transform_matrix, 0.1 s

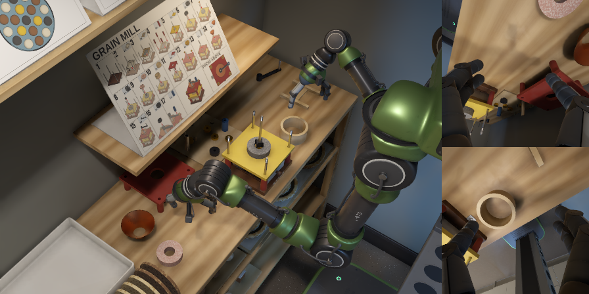R 477 -262 140, 0 1 -100, -50 -87 -1, 110, tips 0 -64 146, 12 63 147, -12 63 147. L 522 305 133, 13 -26 -96, 85 52 -3, 90, tips 0 54 146, 12 -53 147, -12 -53 146. Base. Camera -57 991 1427, 38 -53 -76, -81 -59 1
right matrix: 0.866 -0.500 0.004 0.477 -0.500 -0.866 0.007 -0.262 0.000 -0.008 -1.000 0.140; gripper: 0.110; thumb: 0.000 -0.064 0.146; index: 0.012 0.063 0.147; middle: -0.012 0.063 0.147
left matrix: -0.505 0.854 0.126 0.522 0.813 0.520 -0.263 0.305 -0.290 -0.030 -0.956 0.133; gripper: 0.090; thumb: 0.000 0.054 0.146; index: 0.012 -0.053 0.147; middle: -0.012 -0.053 0.146
base: 0.000 0.000 0.000

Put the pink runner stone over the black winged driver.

right thumb: 0.000 -0.064 0.145; middle: -0.012 0.063 0.146
left matrix: -0.642 0.740 0.202 0.525 0.699 0.673 -0.242 0.369 -0.315 -0.014 -0.949 0.105; gripper: 0.091; index: 0.012 -0.054 0.147; middle: -0.012 -0.054 0.147
